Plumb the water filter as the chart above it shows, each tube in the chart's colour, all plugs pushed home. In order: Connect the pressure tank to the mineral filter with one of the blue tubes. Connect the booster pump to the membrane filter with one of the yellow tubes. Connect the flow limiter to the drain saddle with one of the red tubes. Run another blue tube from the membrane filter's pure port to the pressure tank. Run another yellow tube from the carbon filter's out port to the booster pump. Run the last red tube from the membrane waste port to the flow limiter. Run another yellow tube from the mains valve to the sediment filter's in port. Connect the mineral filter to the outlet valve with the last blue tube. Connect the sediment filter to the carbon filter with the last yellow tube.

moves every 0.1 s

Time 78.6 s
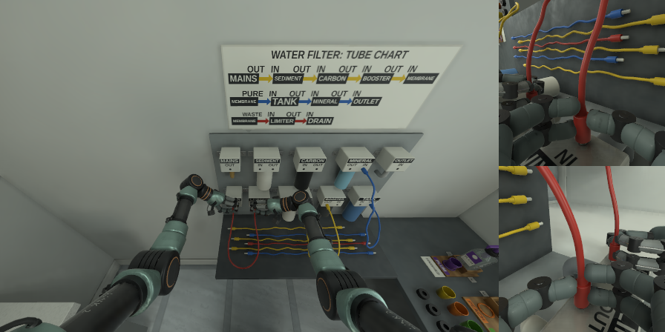C541 R505666362415549516449415491005t500488629i512509630m488511631e556624274 L483666362569572497428569511006t500512630i512490631m488489632e442617285 E500541

R501498516 L499498516
R501498519 L499498518
R500498521 L500499520
R500498521 L500499517
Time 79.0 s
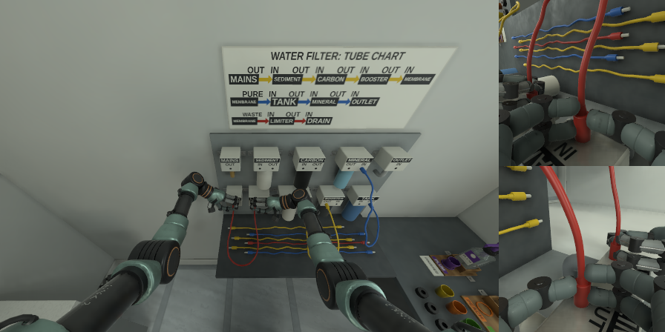C541 R505667366415550516449415491006t500488629i512510630m488511631e557622281 L483666366569572497429569511006t500512630i512490631m488489632e442614291 E500541

L500499517
hold
hold
R501499511 L500499511
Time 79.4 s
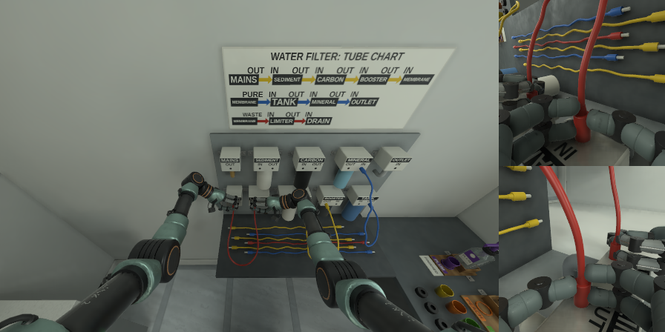C541 R505667367415550517449415491006t500488629i512510630m488511631e557621282 L483666366569572497429569511006t500512630i512490631m488489632e442613292 E500541

R500499505 L500499505
R500499502 L500499501
R500499499t500522483m500479487 L500499499i500518488m500522486
Rt500516488i500488492m500485491 Lt500483487i500512492m500515490
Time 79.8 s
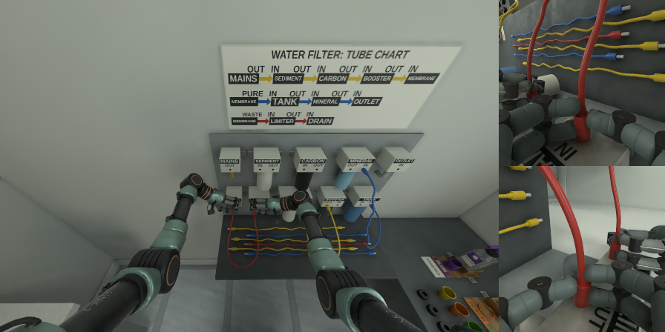C541 R505666362415549517449415491005t500488629i512510630m488511631e556624274 L483666362569572498428569511006t500512630i512490631m488489632e442617284 E500541

Rt500503497i500500498m500497497 Lt500497496i500500497m500502496
Rt500493501i500508500m500506499 Lt500507500i500492500m500493499
Rt500492501i500509500m500508499 L501499500t500508500i500490500m500492499
Rt500492501i500509500m500508500 Lt500508501m500492500
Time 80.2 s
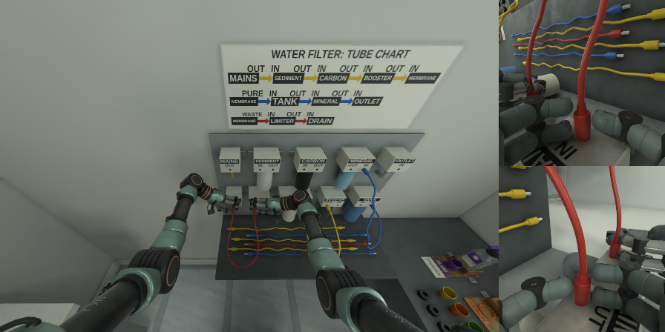C541 R505666362415549517449415491018t500482630i512517630m488517630e556624273 L483666362569572498428569511019t500518630i512483630m488483630e442617283 E500541

Rt500496500i500504501m500504501 Lt500504500i500496501m500496500
Ri500501500 Lt500501499m500499500
R501498496t500501500 L499498496
R504497490t500501500m500499500 L497496492t500499500
